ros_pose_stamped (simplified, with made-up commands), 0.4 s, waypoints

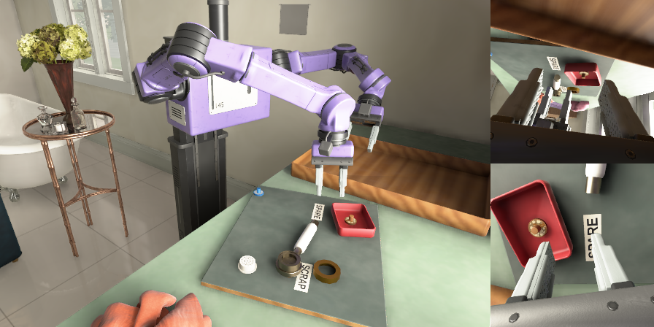R 552 -20 91, 14 -4 -99, -78 -62 -8, 43. L 480 190 138, 25 -63 -74, 93 37 0, 65. Base. Camera 957 -625 497, -70 57 -43, 63 78 1
right_pose: {position: {x: 0.5524, y: -0.0205, z: 0.0914}, orientation: {x: -0.896, y: 0.438, z: -0.071, w: 0.011}}
right_gripper: {position: 0.0434}
left_pose: {position: {x: 0.4802, y: 0.1898, z: 0.1382}, orientation: {x: 0.523, y: 0.772, z: -0.203, w: 0.298}}
left_gripper: {position: 0.0649}
base: {forward: 0.0000, left: 0.0000, turn_left: 0.000}

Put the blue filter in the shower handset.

right_pose: {position: {x: 0.3895, y: -0.0775, z: 0.0887}, orientation: {x: -0.954, y: 0.230, z: -0.190, w: -0.008}}
left_pose: {position: {x: 0.4803, y: 0.1896, z: 0.1385}, orientation: {x: 0.523, y: 0.773, z: -0.202, w: 0.298}}
